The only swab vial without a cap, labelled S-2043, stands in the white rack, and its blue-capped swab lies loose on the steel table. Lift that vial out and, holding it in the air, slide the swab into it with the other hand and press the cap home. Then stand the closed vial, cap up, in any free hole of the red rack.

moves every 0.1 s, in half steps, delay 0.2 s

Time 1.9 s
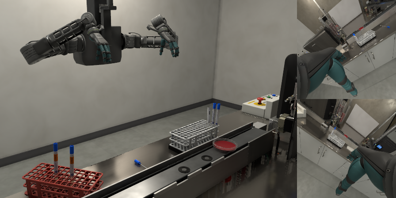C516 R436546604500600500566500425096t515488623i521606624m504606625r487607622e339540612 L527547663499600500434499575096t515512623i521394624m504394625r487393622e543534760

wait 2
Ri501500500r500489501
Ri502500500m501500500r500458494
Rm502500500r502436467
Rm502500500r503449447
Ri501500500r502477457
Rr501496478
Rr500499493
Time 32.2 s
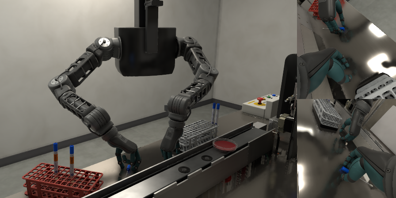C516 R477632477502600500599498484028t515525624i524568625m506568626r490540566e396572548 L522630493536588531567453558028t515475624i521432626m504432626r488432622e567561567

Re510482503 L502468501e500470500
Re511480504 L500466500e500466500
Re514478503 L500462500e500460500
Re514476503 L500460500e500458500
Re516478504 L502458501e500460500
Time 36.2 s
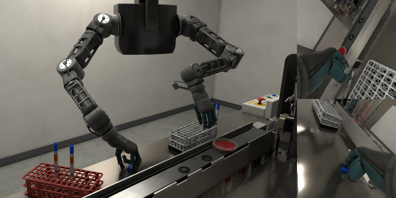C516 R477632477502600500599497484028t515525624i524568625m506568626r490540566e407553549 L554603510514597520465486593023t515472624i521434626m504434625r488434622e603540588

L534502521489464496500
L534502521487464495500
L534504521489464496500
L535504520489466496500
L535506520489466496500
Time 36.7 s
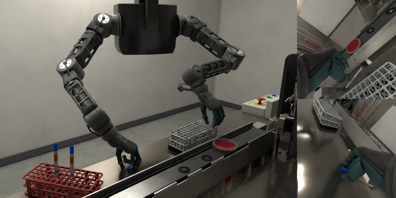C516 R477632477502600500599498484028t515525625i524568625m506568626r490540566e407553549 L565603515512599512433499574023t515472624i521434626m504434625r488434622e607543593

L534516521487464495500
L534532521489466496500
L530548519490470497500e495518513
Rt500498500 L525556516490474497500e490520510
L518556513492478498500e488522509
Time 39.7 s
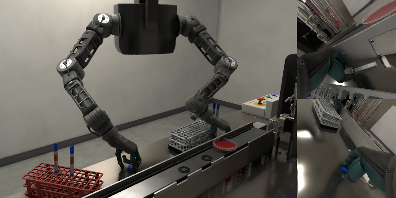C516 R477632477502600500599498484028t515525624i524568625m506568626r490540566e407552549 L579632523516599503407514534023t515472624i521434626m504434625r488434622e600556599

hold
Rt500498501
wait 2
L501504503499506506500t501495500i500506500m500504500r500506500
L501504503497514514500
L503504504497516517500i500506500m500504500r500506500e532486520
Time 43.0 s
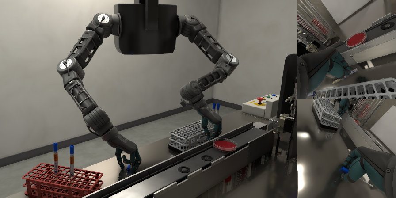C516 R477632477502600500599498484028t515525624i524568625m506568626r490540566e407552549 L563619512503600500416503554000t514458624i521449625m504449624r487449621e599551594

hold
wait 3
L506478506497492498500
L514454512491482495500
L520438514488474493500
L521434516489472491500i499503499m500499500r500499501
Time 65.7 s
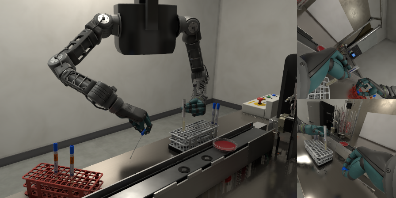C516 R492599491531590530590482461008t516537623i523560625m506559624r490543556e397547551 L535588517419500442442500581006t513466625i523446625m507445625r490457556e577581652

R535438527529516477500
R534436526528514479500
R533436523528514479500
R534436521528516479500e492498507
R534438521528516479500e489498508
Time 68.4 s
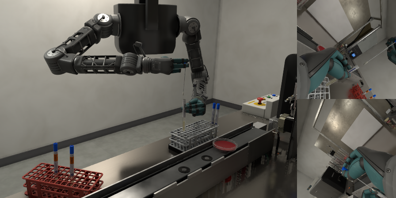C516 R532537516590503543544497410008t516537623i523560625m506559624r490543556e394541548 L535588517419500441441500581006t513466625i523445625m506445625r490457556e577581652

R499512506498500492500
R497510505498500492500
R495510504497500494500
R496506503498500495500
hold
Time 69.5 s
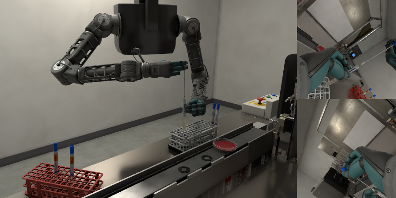C516 R531539517590497543543492410008t516537623i523560625m506559624r490543556e397555558 L535588517419500441441500581006t513466625i523445625m506445625r490457556e577581652

R498506499501500498500
R498512499
R500516500
R501520498
R501526498
R502530501
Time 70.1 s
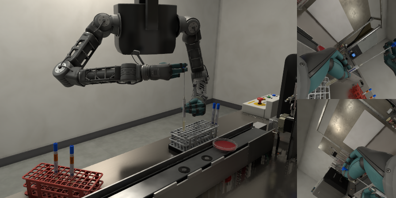C516 R531542517590497543543492410008t516537623i523560625m506559624r490543556e399559561 L534588517419500441441500581006t513466625i523445625m506445625r490457556e577581652

R501520503
R500508500
hold
hold
hold
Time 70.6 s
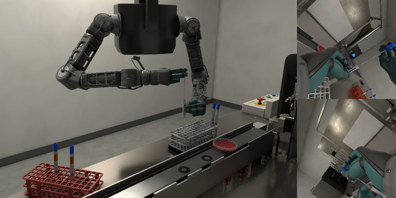C516 R531547517590496543543492410008t516537623i523560625m506559624r490543556e401562564 L534588517419500441441500581006t513466625i523445625m506445625r490457556e577581652

R502528501
R502556501
R504576505
R503584504
R501576503e531534543
R501560503e523522529
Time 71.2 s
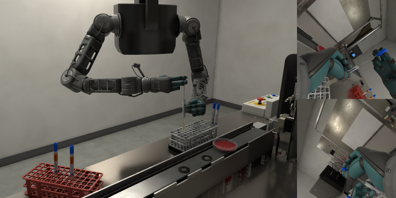C516 R532559517590496543543492410008t516537623i523560625m506559624r490543556e407571574 L535588517419500441441500581006t513466625i523445625m506445625r490457556e577581652

R502536501e514512515
R502516501e506504506
hold
hold
hold
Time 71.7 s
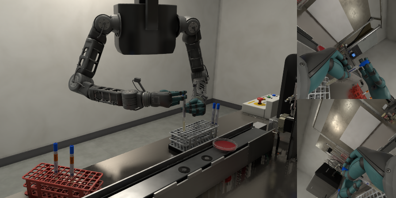C516 R532570517590496543543492410008t516537623i523560625m506559624r490543556e411575578 L535588517419500441441500581006t513466625i523445625m506444625r490457556e577581652

R500500500
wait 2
R501502498t502515495i499492498m500492497r500500501 Lt503477492i498509497m499511495
Rt503524490i498488496m500488495 Lt505469486i497513494m499515492
R501504498i498487495 Lt505468486i497514494
R500506500t503524489i498486495m499486494 Lm499516492
R500508500r500500499 Lm497516491
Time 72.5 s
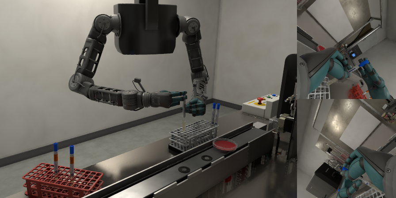C516 R532570517590496543543492410006t516538623i522559625m506559625r490543556e411575578 L535588517419500441441500581005t513464625i523445625m507445625r490457556e577581652

Ri499487495 Lt504478489i499508496m497510495
Lt504484493i500505498m499507497
Lt504490496i500503499m502503499
Lt503496499i500501500m502501500r500501501
Lt502499500i500499501m501500500r500501502
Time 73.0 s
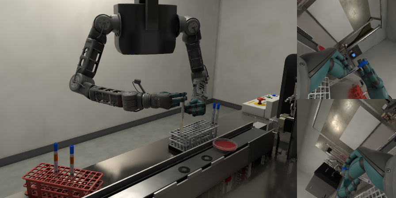C516 R532571517590497543543492410006t516538623i523558625m506559625r490543556e412575578 L535588517419500441441500581000t514455622i523450624m504449624r490457556e577580652

Lr500501503
R499502502503500499500 L500498500501500498500
R499502502504500497500 L499498502504500497500r500501502
R501500503506500497500 L498496503505500498500
R501500503507500495500 L498496503506500497500
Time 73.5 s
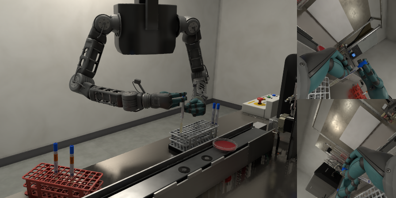C516 R532572517590496543543493410006t516538623i523558625m506559625r490543556e411575578 L535588517419501441441500581000t515457623i523448625m506448624r490458559e578580652

R500502504507500495500 L497496505507500495500
R500502504509500496500 L499496506509500496500
R501500503510500494500 L501496507509500496500e550478489
R499500502507500495500t504523489m499485492 L502496505507500495500
R499502502506500497500 L500502504505500496500
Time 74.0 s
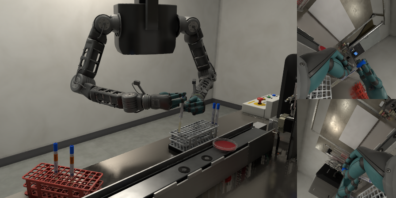C516 R532572518590490543543497410005t516539623i523557625m506559625r490543556e412576580 L534587518419507442441496581000t515457623i523448625m506448624r490459560e590576650

R499504502 L499504502504500497500e508496498
R499510502 L500508500r500500501e495502502
R500514500 L501512498e488506505
R500514500 L500514500t501496499i500501499m500502499e485508506
R500514500 L497516501t501496499i499502499r500500501
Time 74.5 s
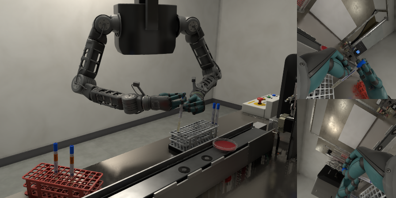C516 R532572518590486542542500409004t516539622i523557625m504559625r490543556e413577582 L535588519419512442441494581000t515457623i523448625m506448624r490459560e595574649

R500514500 L500516500t501495498m500503499
R500514500 L502514501t501494498i499503499
R500510500 L500508500t501500500i501500500m500501500r500499498
L500504500i501500500m500500499r500500498
Rt501523489i498487495 L500502500i500500501m500501500r500500499
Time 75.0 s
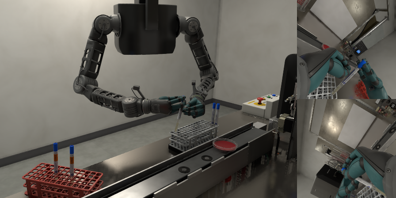C516 R532576518590486542543500409004t518538623i523558625m504557624r490543556e415578584 L535592519419512442441495581000t515456623i523448625m506448624r490459561e591576651

Lt500499500i499500500
Lm500501500
Li500501499
Rt499521491i497488495m501488494 L502500501
R499500502500500500500t498517493i498490496m501490495 L504498505
Rt498514495i498491497m501492496 L504498505r500500501
Rt498513495i499493497m501493496
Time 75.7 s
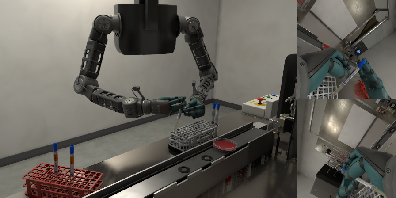C516 R532576518590486542543500409004t518539623i523558625m504557624r490543556e415578584 L535592519419512442441495581000t515457624i524447625m506448625r490458560e591576651

Rt498512496i499493498m501493497 L500500500
R500500500t498512496i500494498m500494497
R498498503499500497500i500495498m500495498 L504500505t500499500i499500500m500500499
R496496507497500496500t498512496 L513498510t500502500i500499500m500498500r500501503
R493496512497500494500t497509497i499497499m500497499 L517496514497500501500t500515501i501488501m500486501r500501505
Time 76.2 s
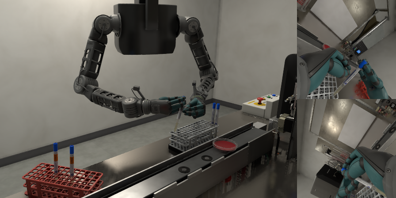C516 R532576518590486542543500409005t517537623i523558625m507557624r490543556e415578584 L535592520419512442441494581000t515457624i524447625m506448625r490458561e591575651

R491498516496500491500t497507497i499498499 L516496516494500503500t500518501i501487501m500485501r500501505
R487500518495498488500t498507497 L513500519490500506500i500486500m500486500
R484502516493500487500t499507498 L514500519490500506500
R483504514492500486500t500508498m499495498 L514500517490500506500
R482506511492500486500 L515498518490500506500
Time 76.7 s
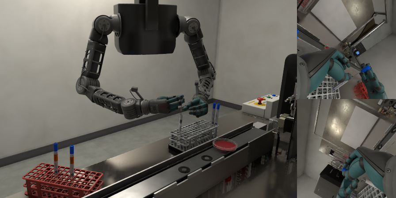C516 R529576522588481543543494410006t515537623i523558624m507558625r490543556e417580589 L539591524419508442441497581024t515473625i524435626m506433625r490460566e587576657

R484508507493500487500 L509500512493500505500
R487514507496500491500
R494514503
R497514501498500499500
R500510500498500499500 L500500500
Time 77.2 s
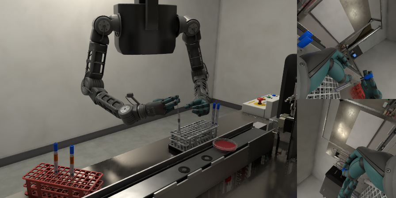C516 R525577524586474544541484410006t515537624i523558624m506559625r490543556e421582596 L542591527419500441441500581030t515475625i524431625m506430625r490460566e579578663

Ri500498500m500494497
hold
hold
Lt501500500i500498501
Lt520491499i501484501m500492503r500501503
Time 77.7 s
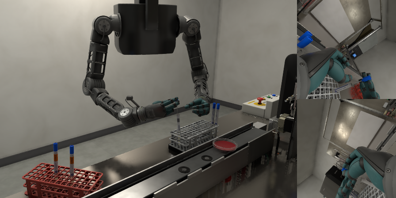C516 R525579524586474544541482410006t515537624i523558625m507558625r490543556e423582596 L542591527419500441441500581030t515475625i524431625m506430625r490460566e579578663

Lt543471489i502460496m500473505r499498523
Lt550452473i503438479m499443496r496465551
Lt531441459i502445472m498431479r493412540
Lt497444458i500469480m498447474r494403510
Rt501509497 Lt487466474i500490491m499473480
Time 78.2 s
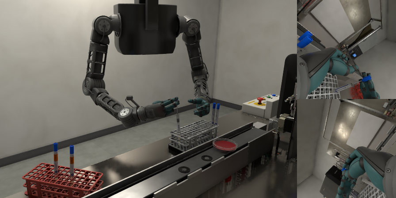C516 R525579524586474544541482410006t515537624i523558625m507558625r490543556e423582596 L542591527419500441441500581043t565442609i527379616m506388628r488446607e579578663

Lt489485488i500496496m500495495
Lt496497498i499509506m500507505r499492493
Lt502502502i498531511m500527515r501509505
Lt504505504i497551507m500549511r502536512
Lt505505504i498545498m500551502r504555506
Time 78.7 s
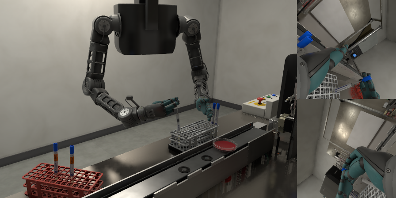C516 R525579524586474544541482410006t516537624i523558625m507558625r490543556e423582596 L542591527419500441441500581026t558397575i526361602m505352607r483360603e579578663

Lt505504502i499528492m500538492r503547496
Lr501525493
Lt502502501m500507496
Li500501499r500503498
R502502497
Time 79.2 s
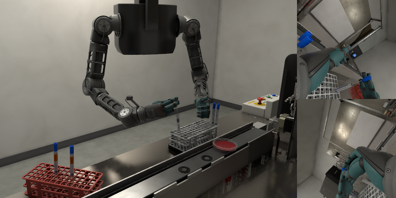C516 R525579524586474544541482410006t516537624i523558625m507558625r490543556e423582596 L542591527419500441441500581000t564403579i523419605m505415612r487419607e579578663

R509512489t500508498
R516522484
R517530482
R515534486
R509534489
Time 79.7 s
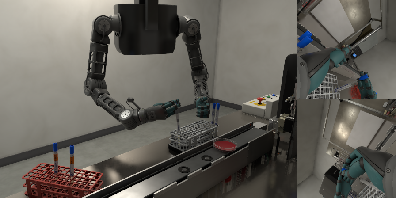C516 R526582522586474544541482410006t516537624i523558625m507558625r490543556e425583594 L542591527419500441441500581000t564404580i523420605m505416611r487421606e579578663

R505532496
R501526498
R500520500t500505498i500499500m500497499
Rt500501500m500499500
Rt500498500i500501500m500502500
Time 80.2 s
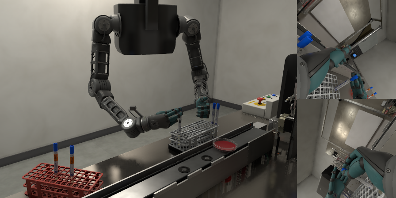C516 R529590520586473544541482411006t517537624i523558625m507558625r490543556e431583591 L542591527419500441441500581000t564404580i523420605m505416611r487421606e579578663

R500500500t499496500i500503500m500504500
Rt499493500i500507500m500507500r500500501
Rt499490500i500509500m500509500r500499505
Rt499493500
Rt499496500r500499505
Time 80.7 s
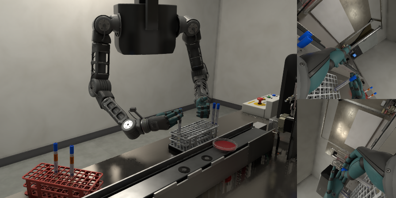C516 R529591520586474544541482410014t517533624i523561625m507562625r490543556e432583591 L542591527419500441441500581000t564404580i523420605m505416611r487421606e579578663

Ri501501500r500499505
Rr500499505
Rr500499504
hold
hold
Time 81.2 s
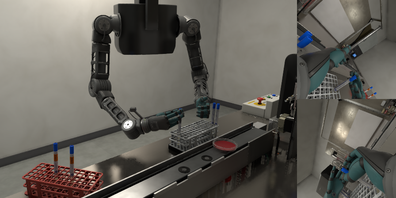C516 R529591520586474544541482411028t515526624i524568625m507568625r490541564e432583591 L542591527419500441441500581000t564404580i523420605m505416611r487421606e579578663

R500502500500500509500e480498495 Li499513493m500514492r501514492
R500506500499500518500
R499508502498502524500 Li499512492m500514492r501513492
R501506503498502524500 Li500510491m500512490r500511490
R501506503498502524500 Li500509491m500510490r500510490
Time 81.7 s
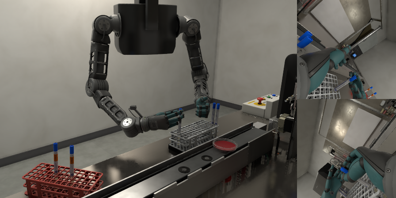C516 R529593520588481544542486411028t515525624i524568625m507568625r490540566e428582590 L542591527419500441441500581000t564404580i522431598m505429604r488434598e579578663

R500506500498500524500 Li500508490m500509489r500508489
R500508500498500524500 Li500506490m500507489r500506489
R502506501496502523500 Li500506490m500507489r500506489
R502506501496502523500 Li500506489m500507488r500506489
R502506501498500524500 Li500506489m500506488r500506488
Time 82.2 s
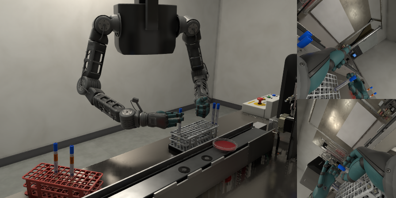C516 R529595521590504543544494410028t515525624i524568625m507568625r490540566e416579587 L542591527419500441441500581000t564404580i522445582m505444586r488448580e579578663

R502506501499500522500 Li500505489m501505487r500505488
R502504501499500518500 Li500500501m500500501r500500501
R502504501499500511500 Lt499499500i500500501m500500501r500500501
Lt497499499i500500501m500500501r500500501
Li500500499m500500499r501500500
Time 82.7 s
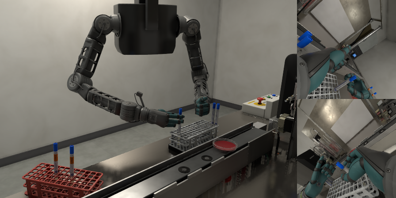C516 R530597521588520543544500410028t515525624i524568625m507568625r490540566e408574579 L542591527419500441441500581000t564404580i522450573m505450576r488453571e579578663

Lt498499499r501500500
Lt495498499m500500499
Lt494497499i500500499r500500499
hold
Lt497499499m500500499
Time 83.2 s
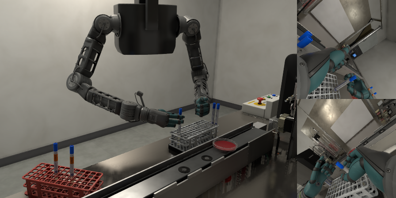C516 R530598521588521543544500410028t515525624i524568625m507568625r490540566e408574579 L542591527419500441441500581000t559402579i522450572m505450574r489454570e579578663

Li500500499m500500499r499500499
Lt499500500m500500499
hold
Lt501500500i500500499m500500499r500500499
Li500500498m500500498
Li500500498m500500497r500500498
Lt499500500i500500498r500500498
Li500500497m500500496r500500497
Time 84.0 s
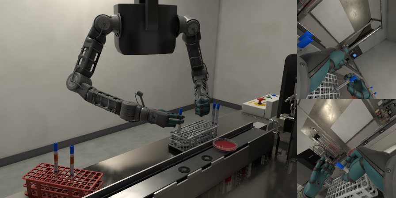C516 R530598521588521543544500410028t515525624i524568625m507568625r490540566e408574579 L542591527419500441441500581000t556401578i522450569m505450571r488454568e579578663

Li500500497r500500497
Li500500497m500500497r500500497
Li501500497m500500497r500500497
Li501500497m500500497r500500497
Li500500497m500499497r500500497
